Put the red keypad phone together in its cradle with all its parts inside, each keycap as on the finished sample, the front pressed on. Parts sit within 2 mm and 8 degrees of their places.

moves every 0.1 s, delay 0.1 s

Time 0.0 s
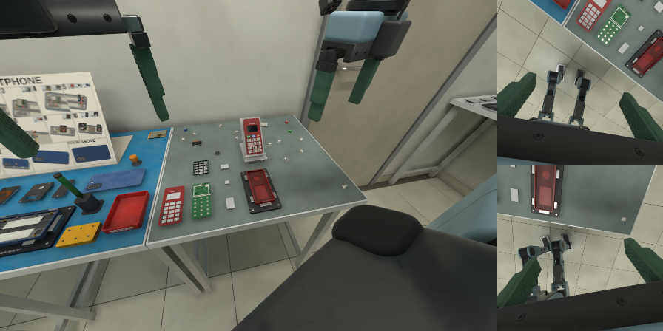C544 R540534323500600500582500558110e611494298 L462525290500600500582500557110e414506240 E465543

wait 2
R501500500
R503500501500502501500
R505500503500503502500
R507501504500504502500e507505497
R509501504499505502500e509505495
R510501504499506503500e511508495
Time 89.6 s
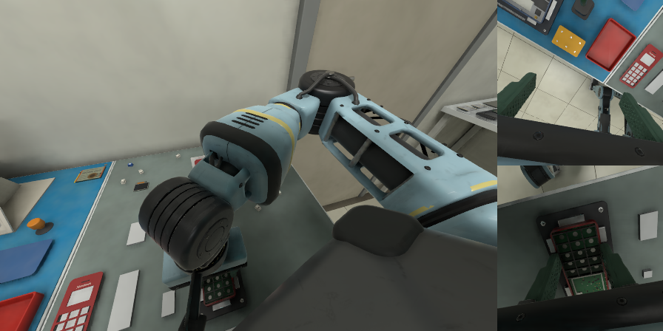C544 R485596273500600500404500471052e535534331 L387552233500600500582500558110e378530163 E465543

R500501500
hold
R500500500
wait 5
R500500500500500500515
R500500500500500500507
hold
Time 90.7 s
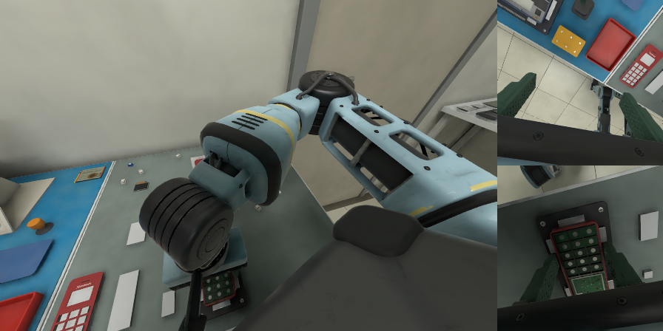C544 R485596273500600500404500471066e535534331 L387552233500600500582500558110e378530163 E465543

R500500500500500500496
hold
R500500500500500500497
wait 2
R500500500500500500507
hold
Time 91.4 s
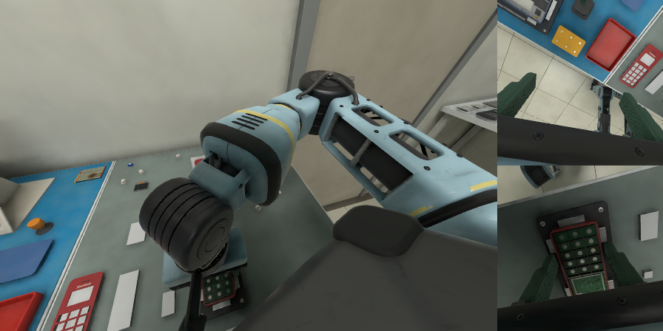C544 R485596273500600500404500471062e535534331 L387552233500600500582500558110e378530163 E465543

hold
hold
R500498501
R500495502500499500500
R502493505500498500503
R505492510500496500496
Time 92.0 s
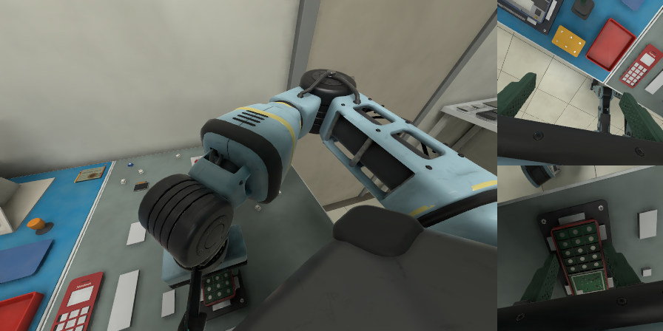C544 R485594273500600500404500470059e536534331 L387552233500600500582500558110e378530163 E465543

R509492518500494500496
R513494526500492500496
R518498532500490500500
R521501537500488500496
R522501540500487499500
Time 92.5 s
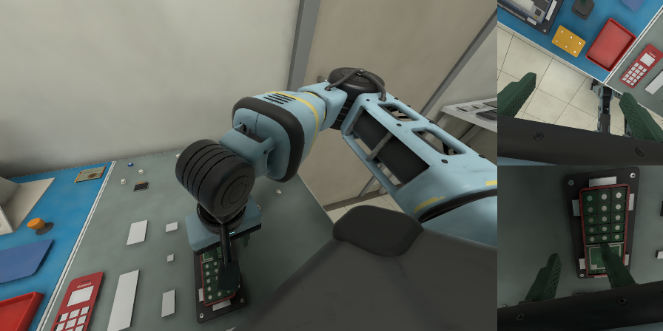C544 R492592286500600500410499457048e549534335 L387552233500600500582500558110e378530163 E465543

R521500541500487499496e545502501
R519499539500488500500
R518500537500489500496
R516505533501490500500
R513509527501493500496
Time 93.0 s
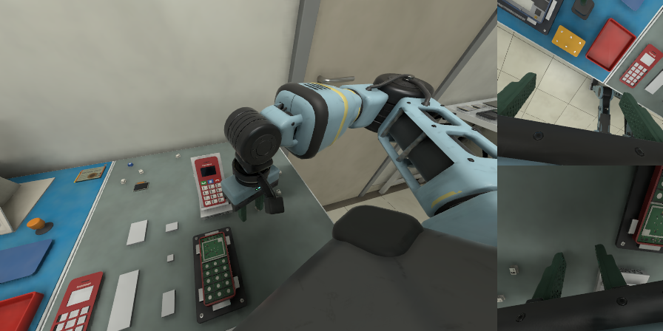C544 R503592307500600499422499438040e573536335 L387551232500600500582500558110e378530163 E465543

R510511519500496500500
R506511513500498500496
R503508507
R502504503501500500496
R501502501
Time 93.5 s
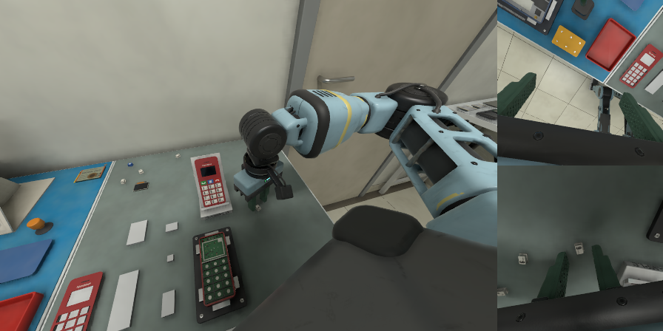C544 R507597315500600500425500433028e581540334 L387551232500600500582500558110e378529163 E465543

R500501500500500500496
hold
R500500500500500500496
hold
hold
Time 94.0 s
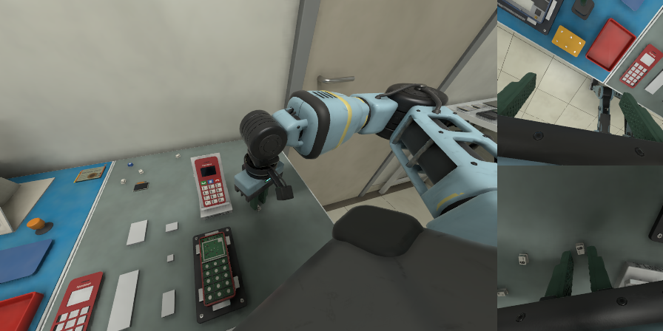C544 R507597315500600500425500433020e582540334 L387551232500600500582500558110e378529163 E465543

R500501499
R500503499
R500505499
R500506499
R500505499
R500504500
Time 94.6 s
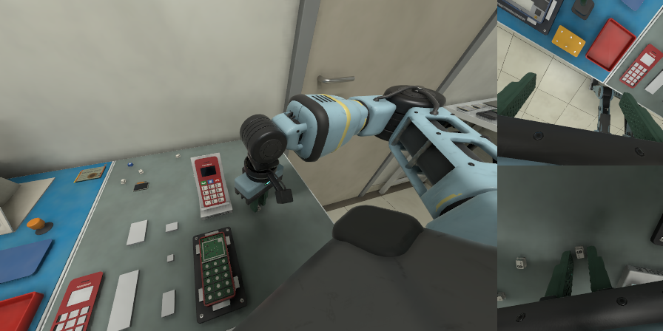C544 R507599315500600500425500433020e582541334 L387551232500600500582500558110e378529163 E465543

hold
hold
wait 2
R500500500500500500497
hold
R500500500500500500497
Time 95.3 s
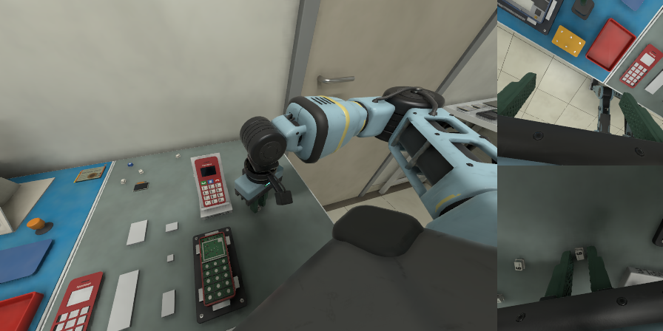C544 R507600315500600500425500433017e582542334 L387551232500600500582500558110e378529163 E465543

hold
R500500500500500500497
hold
R500500500500500500497
hold
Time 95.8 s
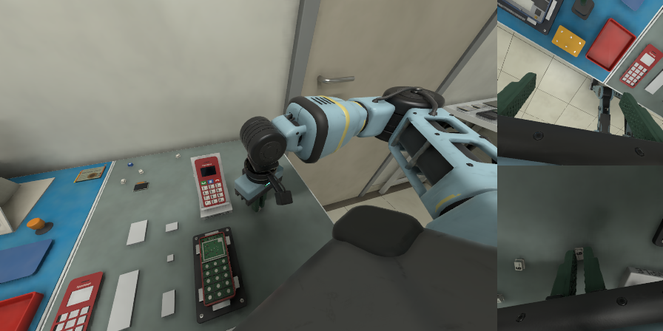C544 R507600315500600500425500433011e582542334 L387551232500600500582500558110e378529163 E465543

hold
hold
R500499500
R500497500
R499494499500502500500e498494500
R498492498500505500500e497492500
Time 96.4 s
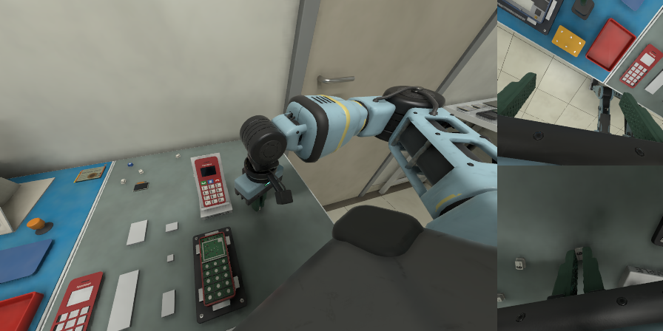C544 R507599315500600500425500434009e582541334 L387551232500600500582500558110e378529163 E465543

R497488496500508500500
R497486494500512500500
R497487492500515500500
R496489490500517500500
R496492489500518500500
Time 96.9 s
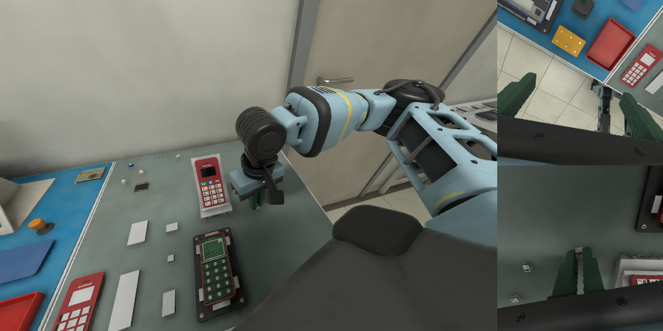C544 R505594312500600500413500451009e579539334 L387552233500600500582500558110e378530163 E465543

R496495489500517500500
R496498488500518500500
R495499488499518500500e490494501
R494500487499518500500
R494499487500518500500
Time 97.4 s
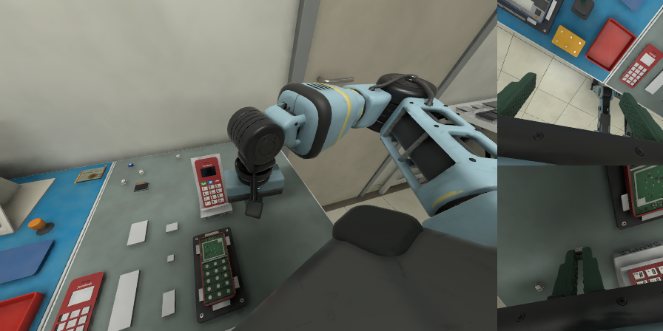C544 R503591305500600500402500482009e575536335 L387552233500600500582500558110e378530163 E465543

R495500486500518500500
R496500487500518500500
R495501487500518500500
R494501487500518500500
R494500487500517500500
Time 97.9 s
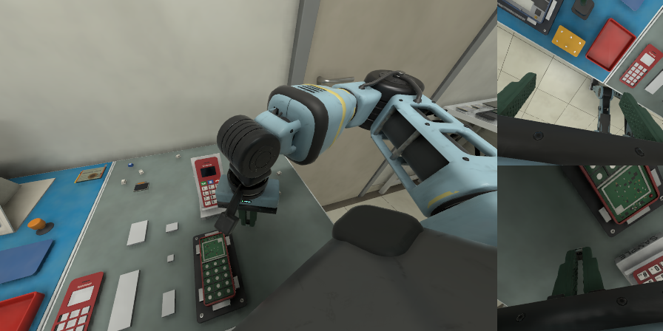C544 R500592298500600500401500516009e568535335 L387552233500600500582500558110e378530163 E465543

R494499487500518500500
R495500487500518500500e487494500
R495501487500518500500
R495500488500518500500
R495500487499518500500
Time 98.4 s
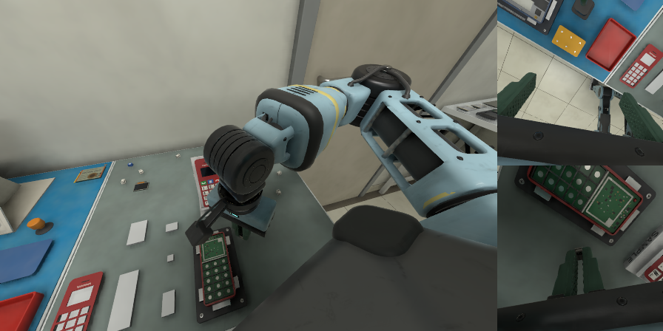C544 R497591291500600500412500548009e561533335 L387552232500600500582500558110e378530163 E465543

R495500486499518500500
R495500486500518500500
R494500487500518500500
R494500487500518500500e484494497
R494500487500518500500e485493497
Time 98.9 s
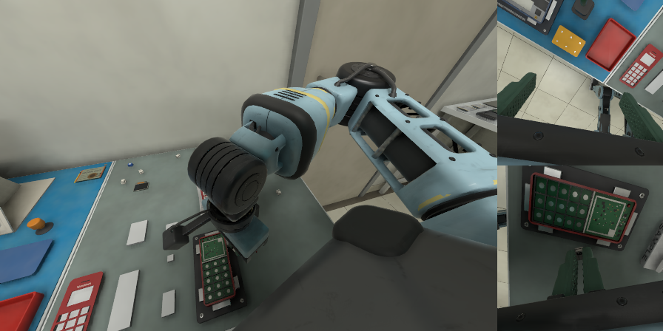C544 R494591284500600500433500575009e553532335 L387552233500600500582500558110e378530163 E465543

R495500488500517500500
R495500487500517500500
R494499487500517500500
R495501488500515500500
R496502489500513500500
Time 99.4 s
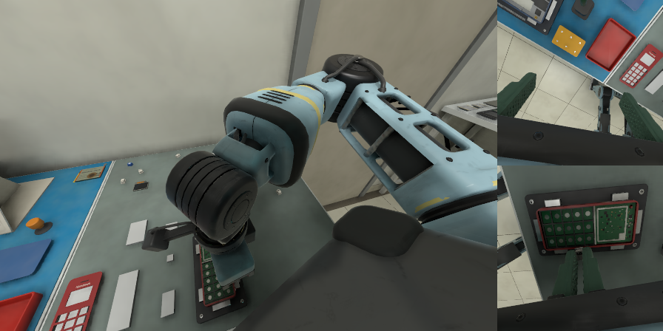C544 R492591277500600500460500592009e545528333 L388551232500600500582500558110e378529163 E465543

R497503490500509500500
R497503491500505500500
R498504493499502500500
R499503495
R500502497500500500500
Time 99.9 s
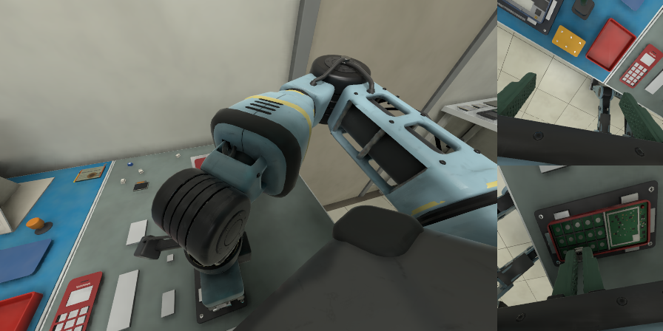C544 R490592272500600500472500596009e539528331 L388551232500600500582500558110e378529164 E465543

R500502498
hold
R501501499
R501501499
R501501499
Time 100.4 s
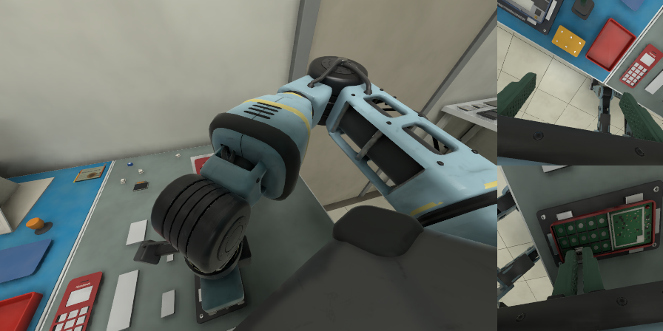C544 R490593271500600500472500596009e538529331 L388551232500600500582500558110e378529163 E465543

hold
R500501499
hold
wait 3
R501499500
hold
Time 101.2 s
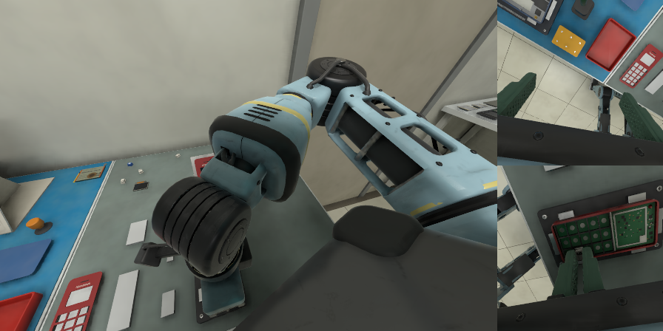C544 R491593271500600500472500596009e537529331 L388551232500600500582500558110e378529163 E465543

hold
R501500500
hold
R501499499
hold
hold
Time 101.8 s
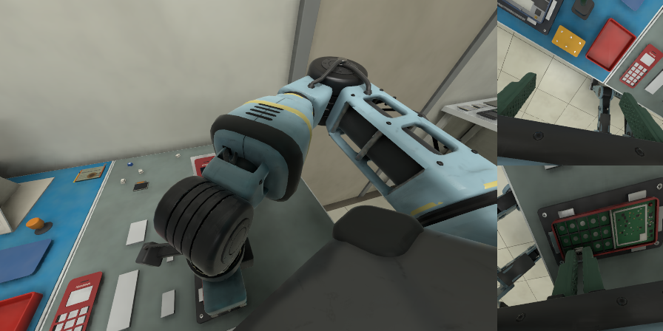C544 R491593271500600500472500596009e538529331 L388551232500600500582500558110e378529163 E465543

hold
R500502500
R500503500
hold
hold
hold
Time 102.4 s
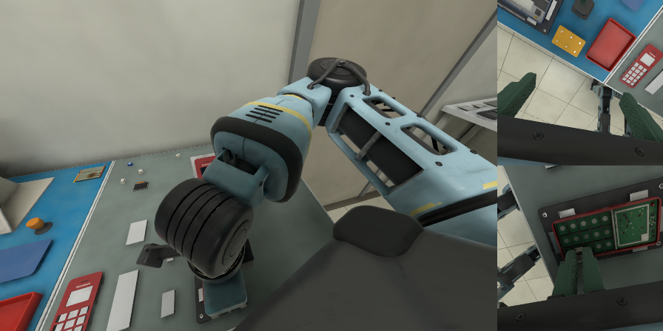C544 R491594270500600500472500596009e538529331 L388551232500600500582500558110e378529163 E465543

R499500499
hold
hold
R499500500
hold
hold
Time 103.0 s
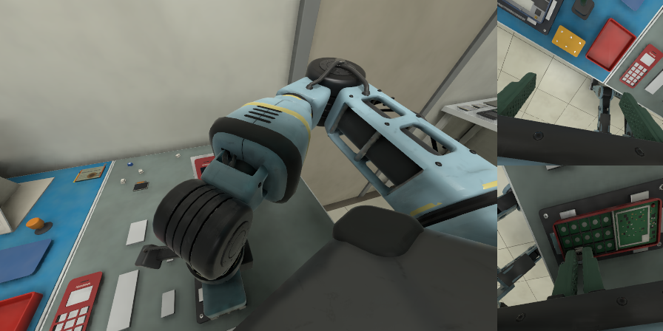C544 R491594270500600500472500596009e537529331 L388551232500600500582500558110e378529163 E465543

hold
R499500500
R500500500
R502500500
hold
hold
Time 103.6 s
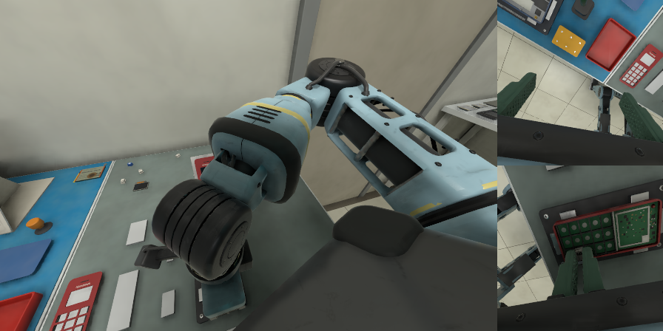C544 R491594270500600500472500596009e537529331 L388551232500600500582500558110e378529163 E465543

hold
hold
R500501500
hold
R500501500
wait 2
R499501501
hold
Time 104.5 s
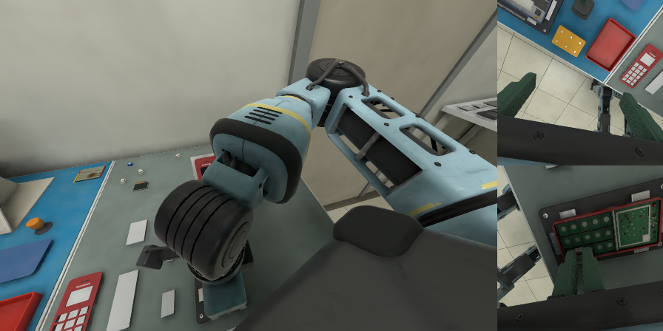C544 R491594270500600500472500596009e537530331 L388551232500600500582500558110e378529163 E465543

R500501501
R500501500
hold
R499501500
hold
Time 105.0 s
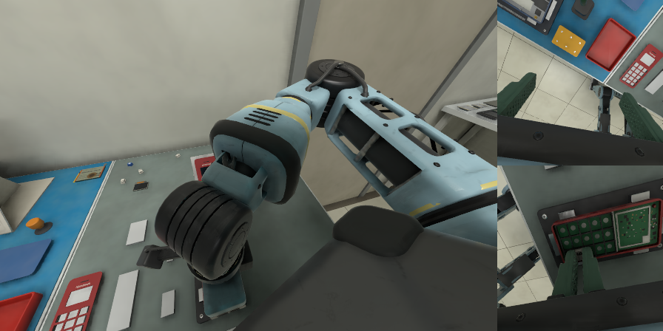C544 R491595270500600500472500596009e537530331 L388551232500600500582500558110e378529163 E465543

hold
R500500500
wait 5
R500500500500500500510
hold
hold
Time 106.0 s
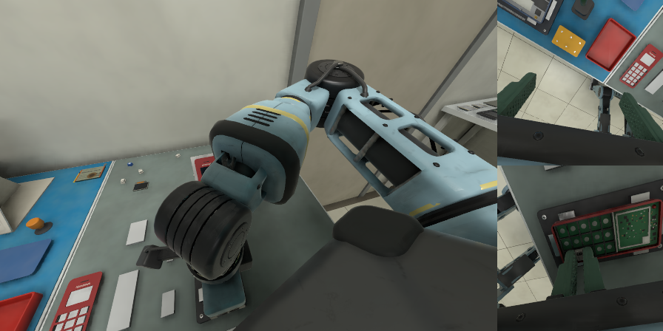C544 R491595270500600500472500596017e537530331 L388551232500600500582500558110e378529163 E465543

hold
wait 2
R500498501
R501496502
R503495505
R506494510
